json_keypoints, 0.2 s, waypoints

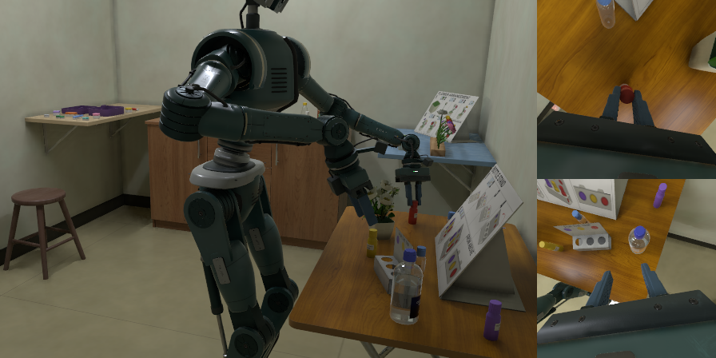R 412 -289 236, 38 23 -90, 52 -85 0, 50. L 489 398 78, 16 -30 -94, -87 -49 1, 21. Base. Camera 542 -1323 576, -32 91 -25, 94 33 2
{"right": {"points": [366.6, -316.7, 343.3, 394.0, -259.1, 235.8, 430.4, -318.9, 235.9]}, "left": {"points": [469.9, 434.0, 190.3, 471.1, 387.4, 77.7, 507.3, 407.7, 77.4]}, "base": [0.0, 0.0, 0.000]}

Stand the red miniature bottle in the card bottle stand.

{"right": {"points": [366.9, -316.7, 343.5, 394.3, -259.1, 235.9, 430.7, -318.9, 236.0]}, "left": {"points": [471.4, 429.6, 211.1, 482.5, 389.4, 98.1, 499.9, 399.5, 98.1]}, "base": [-0.2, 0.1, 0.000]}
